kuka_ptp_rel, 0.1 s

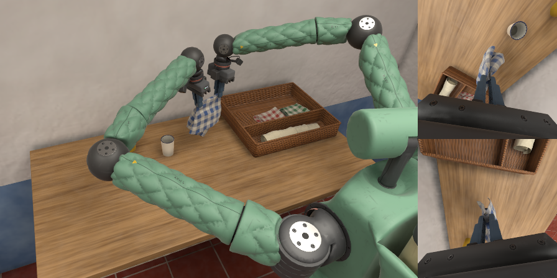R joints 125 18 -121 86 -51 72 128, 827 22 259, -2 9 -100, -97 -26 0, 10. L joints 102 41 -86 99 103 -90 -15, 801 130 257, 5 -17 -98, 96 27 0, 8. Torso joints 538. Base. Camera -225 696 1019, 67 -40 -63, -49 -87 4

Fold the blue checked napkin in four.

R: PTP_REL {A1 0.21, A2 -0.66, A3 -0.53, A4 0.77, A5 0.38, A6 -1.49, A7 4.39}
R: GRIP(5.6)
L: PTP_REL {A1 -0.68, A2 0.77, A3 0.10, A4 -0.19, A5 0.13, A6 -0.33, A7 -4.29}
L: GRIP(4.7)
